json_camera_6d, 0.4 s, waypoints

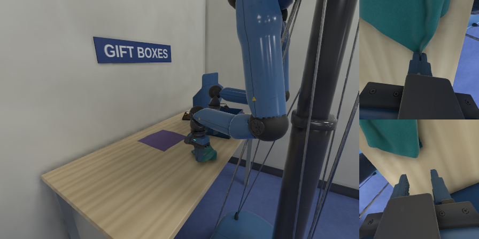R 187 67 962, -3 96 26, -59 -23 77, 44. L 94 187 804, 6 94 33, 67 20 -71, 2. Base. Camera 471, -4 -95 -31
{"right": {"position": [0.187, 0.067, 0.962], "rotation": [-0.805, 0.131, -0.579, -0.592, -0.229, 0.772], "gripper": 0.044}, "left": {"position": [0.094, 0.187, 0.804], "rotation": [0.736, -0.266, 0.622, 0.674, 0.202, -0.711], "gripper": 0.002}, "base": [0.000, 0.000, 0.000]}

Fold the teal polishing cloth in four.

{"right": {"position": [0.187, 0.067, 0.962], "rotation": [-0.806, 0.127, -0.578, -0.591, -0.225, 0.775], "gripper": 0.044}, "left": {"position": [0.062, 0.195, 0.760], "rotation": [0.671, -0.295, 0.680, 0.738, 0.179, -0.651], "gripper": 0.000}, "base": [0.000, 0.000, 0.000]}
